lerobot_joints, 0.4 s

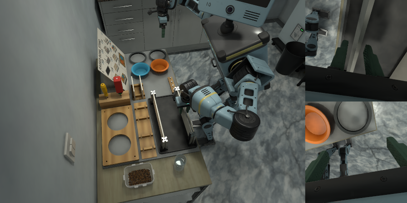R joints 126 67 -78 119 -76 106 -126, 415 -326 1054, 1 0 -100, 0 -100 0, 110. L joints 142 66 -119 134 93 -79 160, 368 283 925, 0 0 -100, 100 7 0, 31. Torso joints 404. Base. Camera 600 867 1858, -5 -59 -81, -99 11 -2
{"right_j1.pos": 126.2, "right_j2.pos": 66.9, "right_j3.pos": -77.5, "right_j4.pos": 118.6, "right_j5.pos": -76.4, "right_j6.pos": 106.1, "right_j7.pos": -126.1, "right_grip.pos": 100, "left_j1.pos": 142.3, "left_j2.pos": 65.7, "left_j3.pos": -119.2, "left_j4.pos": 134.3, "left_j5.pos": 93.1, "left_j6.pos": -78.8, "left_j7.pos": 159.9, "left_grip.pos": 28, "t1.pos": 404.3, "forward.pos": 0.0, "left.pos": 0.0, "turn_left.pos": 0.0}

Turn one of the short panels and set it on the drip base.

{"right_j1.pos": 126.1, "right_j2.pos": 66.9, "right_j3.pos": -77.6, "right_j4.pos": 118.4, "right_j5.pos": -76.5, "right_j6.pos": 106.1, "right_j7.pos": -126.3, "right_grip.pos": 100, "left_j1.pos": 147.0, "left_j2.pos": 57.6, "left_j3.pos": -114.1, "left_j4.pos": 127.8, "left_j5.pos": 103.5, "left_j6.pos": -82.2, "left_j7.pos": 160.2, "left_grip.pos": 28, "t1.pos": 404.4, "forward.pos": 0.0, "left.pos": 0.0, "turn_left.pos": 0.0}
